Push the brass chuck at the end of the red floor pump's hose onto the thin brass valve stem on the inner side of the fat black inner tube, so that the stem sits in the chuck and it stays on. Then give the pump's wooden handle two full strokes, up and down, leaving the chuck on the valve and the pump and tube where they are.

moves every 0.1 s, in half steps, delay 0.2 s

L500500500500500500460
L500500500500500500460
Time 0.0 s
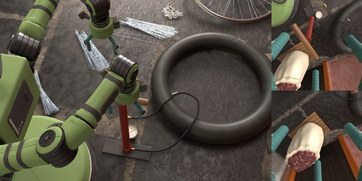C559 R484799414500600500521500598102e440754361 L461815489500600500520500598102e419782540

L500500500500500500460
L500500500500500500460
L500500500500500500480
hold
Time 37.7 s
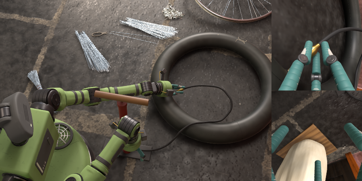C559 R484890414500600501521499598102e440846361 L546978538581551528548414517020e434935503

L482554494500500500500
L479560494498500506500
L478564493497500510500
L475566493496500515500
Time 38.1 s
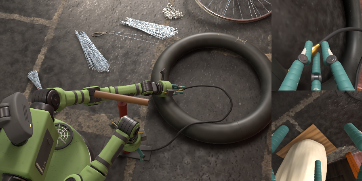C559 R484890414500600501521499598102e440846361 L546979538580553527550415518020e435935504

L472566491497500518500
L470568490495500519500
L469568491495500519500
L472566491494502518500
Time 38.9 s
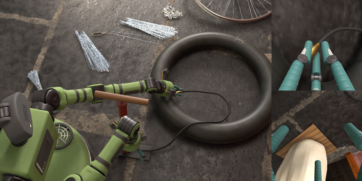C559 R484890414500600501521499598102e440846361 L544984538568569524565428523020e440930504

L474554491499502504500
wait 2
L479544491
L485532494
L491518496499500502500
L498504499500500500500
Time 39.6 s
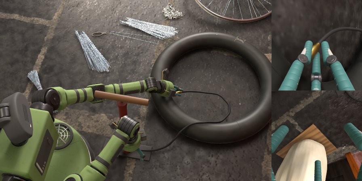C559 R484890414500600501521499598102e440846361 L544984538567570524566428523020e441929504

L500494500501502496500
L503486500503504492500
L506480502503506490500
L510480503503506490500
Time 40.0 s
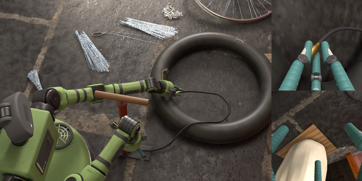C559 R484891414500600500521500598102e440847361 L544984538568570524566428523020e440930505

L512482504502504491500
hold
hold
hold
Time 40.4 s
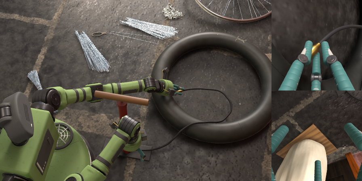C559 R485891414500600500521500598102e440846361 L545981538572565523562424519020e438931506

hold
hold
hold
L500498500500500500518
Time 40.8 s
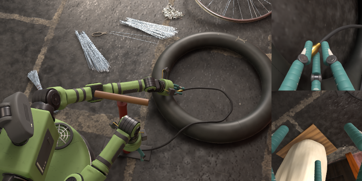C559 R485891414500600500521500598102e440846361 L546981538573564523562424519020e438930506

hold
L500498500
hold
hold
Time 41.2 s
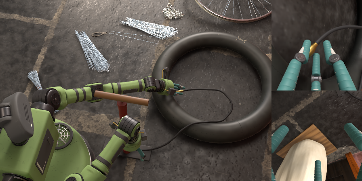C559 R484891414500600500521500598102e440846361 L546980538573564523561423519036e438930506

hold
L498494499
L498476499
L496452499e483506509
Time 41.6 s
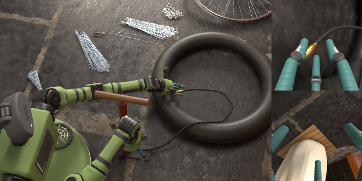C559 R484891414500600500521500598102e440846361 L546980538573564523561423519038e438930506

L487428498
L468420499500498500500
L442424506501494498500
L415440516501488498500
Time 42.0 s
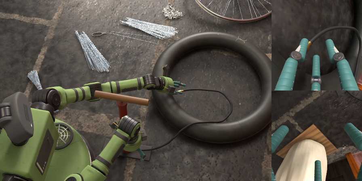C559 R485891414500600500521500598102e440847361 L545973538573564523561424519038e435931508

L396456521501484498500e403522535
L385466526501482498500e399522527
L382472526501482498500e398520518
L381474528501482498500e400518512
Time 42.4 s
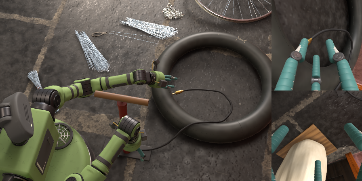C559 R484891414500600500521500598102e440846361 L531960540572563528559423523038e421934515

L381474528501482498500e402514506
L381474530500482500500e403512499
L380474529500480500500
L395478526500482500500
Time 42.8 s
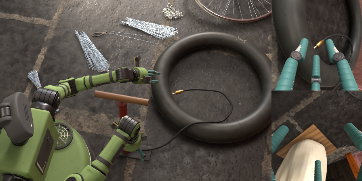C559 R485891414500600500521500598102e440846361 L509955544570562536555421528038e402938518

L435488516
L474496508500496500500
hold
L500502500
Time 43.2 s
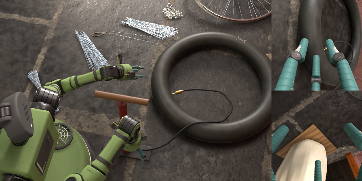C559 R484891414500600500521500598102e440846361 L491950549566561543552421533038e388939517

hold
hold
hold
hold
hold
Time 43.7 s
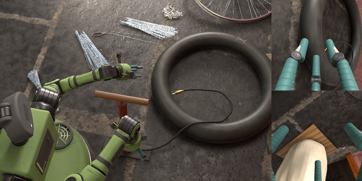C559 R484891414500600500521500598102e440846361 L490951549566562543552421534038e387939516

R500498500
R500492500e499490502 L500492500e501494498
R500480500e499478502 L500482500e501482498
R500468500e500466500 L500468500e500468500
R500456500e500458500 L500456500e500456500
R500446500e499450502 L500446500e500450503
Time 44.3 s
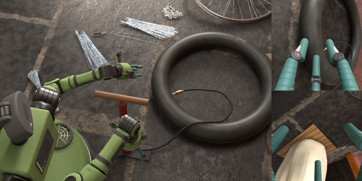C559 R484888414500600500521500598102e440845361 L490948549566562543551421534038e387938516

R500440500e498446503 L500438500e504448505
R500444500e498448503 L501444498e502450504
R500450500e499452502 L500450500e502452501
R500456500e501456498 L500458500e498454499
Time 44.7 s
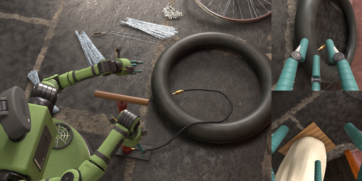C559 R484878414500600500521500598102e440836362 L490938549566561543551421534038e388929517

R500456500e501454498 L500456500e500454500
R500456500e501454498 L500456500e498454499
R500454500e500452500 L500454500e500452500
R500452500e500452500 L500452500e500452500
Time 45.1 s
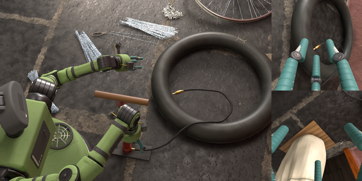C559 R484869414500600500521500598102e440827362 L490930549566562543552421534038e388920517

R500454500e500452500 L500454500e500452500
R500452500e500452500 L500452500e500452500
R500452500e500452500 L500452500e500452500
R500452500e500452500 L500452500e500452500
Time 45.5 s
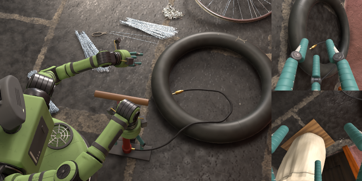C559 R484861414500600500521500598102e440818362 L490921549566562543552421534038e388911517

R500452500e500452500 L500452500e500452500
R500452500e500452500 L500452500e500452500
R500452500e500452500 L500452500e500452500
R500454500e500454500 L500454500e498452499
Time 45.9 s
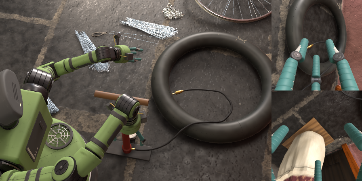C559 R484852414500600500521500598102e440809362 L490912549566562543552421534038e388902517

R500456500e501454498 L500456500e500454497
R500464500e502456497 L500464500e496456495
R500474500e502466497 L500474500e496466495
Le498480496
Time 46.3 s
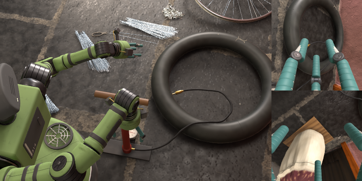C559 R484843414500600500521500598102e440800362 L490903549566562543552421534038e388893517

hold
hold
hold
R492508511515500496464
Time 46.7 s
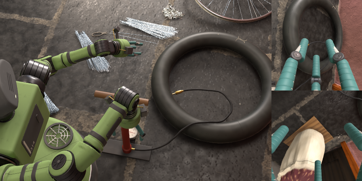C559 R484841414500600500521500598102e440796361 L490901549566562543552421534038e387889516

R479518524530500493500
R471524531542500491500
R469524534544500491500
R472524534544500491500
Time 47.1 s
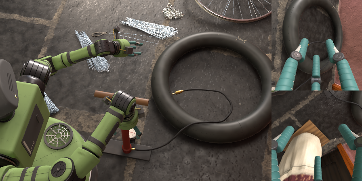C559 R482843417503599512520488597075e440797356 L490901549566562543552421534038e387889516

R472524534544500491500
R472524534544500491500
R469524534544498491500
R470524533543498493500
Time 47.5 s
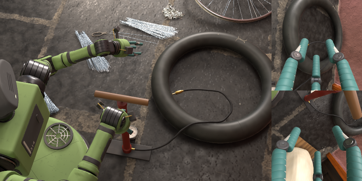C559 R477848423509592539519460590066e440803341 L490901549566562543552421534038e387889516

R470524533543500493500
R470522533544500491500e488552450
R469522534544500491500e487554455
R469522534544500491500e487558460
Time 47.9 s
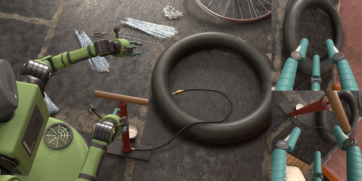C559 R472852429513577562516436575066e439813330 L490901549566562543552421534038e387889516

R469524534543500493500e490560470
R467524533544498491500
R466526535544498491500
R463526535544498491500
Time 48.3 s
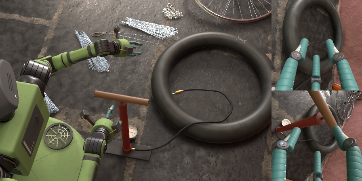C559 R466857435518556581512417555066e436823323 L490901549566562543552421534038e387889516

R462526537544500491500
R462526537544500491500
R465524533542500491500
R476516522528500493500
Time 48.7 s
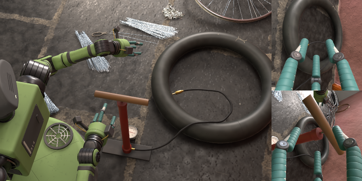C559 R459862442519530593506405529066e434841320 L490901549566562543552421534038e387889516

hold
hold
R502500501
hold
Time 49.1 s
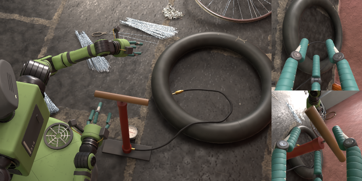C559 R455864446520514597503401514066e429861322 L490901549566562543552421534038e387889516

R504502505
R511506528
R520512553
R524514571502502501500
R526516572
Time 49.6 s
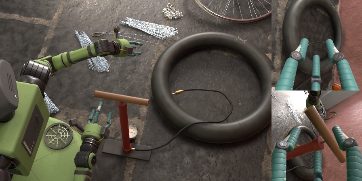C559 R456865447520514597503401514066e430862324 L490901549566562543551421534038e387889516

R520512566
R516510558
R510506540
R507506528500500500500
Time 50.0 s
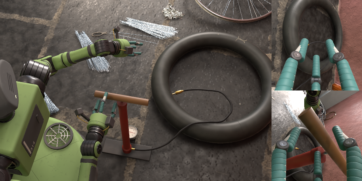C559 R460868460521514597503401513066e434867337 L490901549566562543552421534038e387889516

hold
hold
R503500500
R503500500500500500460
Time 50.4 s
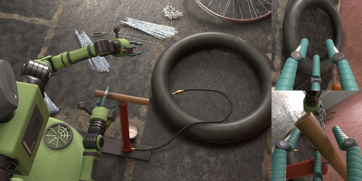C559 R462868466521514597503401513066e436869343 L490901549566562543551421534038e387889516

R503500500500500500460 L500500500
R500500500500500500460
R498504499498500499460
hold
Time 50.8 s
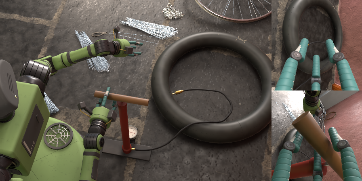C559 R462868466521513597503401513041e436868343 L490901549566562543552421534038e387889516

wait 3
R498488499
R498470499
R498438499
R497406500500500500500e528448503
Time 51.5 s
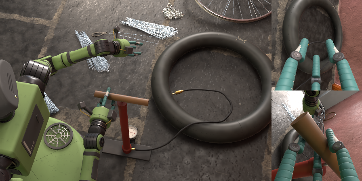C559 R462868466521513597503401513039e436869343 L490901549566562543552421534038e387889516

R497384500
R497376500
R497372500
R498374499
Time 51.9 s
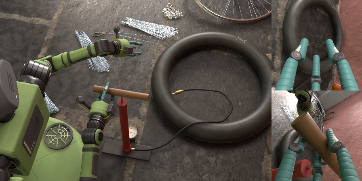C559 R462855466521515597503401514039e440861343 L490901549566562543552421534038e387889516

R498376499
R498376499
R500376500
R500376500e508410509 Le501500498
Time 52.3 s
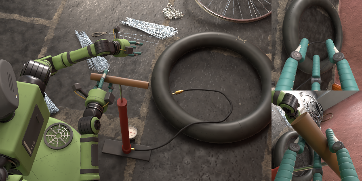C559 R462832466521515597504401515039e445846345 L490901549566562543552421534038e387889516

R500376500e503410510
R498376499
R498374499
R498374499
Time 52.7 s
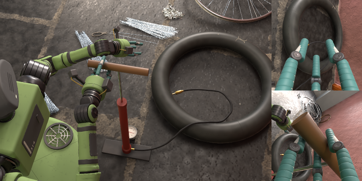C559 R462810466521515597504401515039e447828347 L490901549566562543552421534038e387889516

R500374500
R501380498
R500402497
R500430497
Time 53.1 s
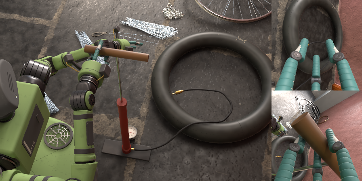C559 R462788466520516597504401515039e446813351 L490901549566562543552421534038e387889516

R500462497
R501482498
hold
R500496500
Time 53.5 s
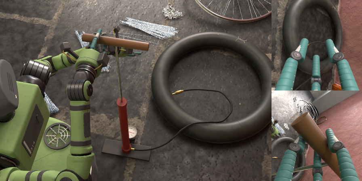C559 R462774466521515597504401515039e444806354 L490901549566562543552421534038e387889516

hold
R500500500
R498520499
R500546500
R503588500
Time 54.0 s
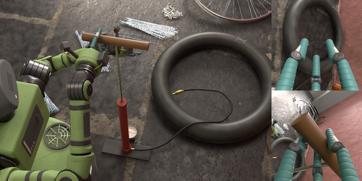C559 R462774466521515597504401514039e444806354 L490901549566562543552421534038e387889516

R504620501
R504640501
R504646501
R504648501
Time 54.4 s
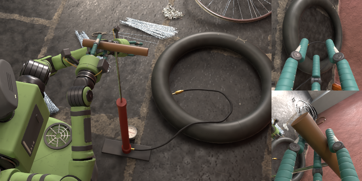C559 R461784466521512597503401512039e445813350 L490901549566561543551421534038e387889516

R504648501
R504648501
R504648501
R504648501
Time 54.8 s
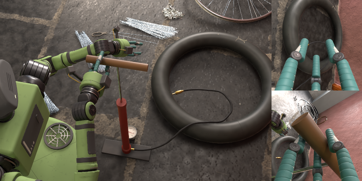C559 R461808466521511597502401511039e447829346 L490901549566562543551421534038e387889516

R504648501
R506648502
R506650502
R504650501
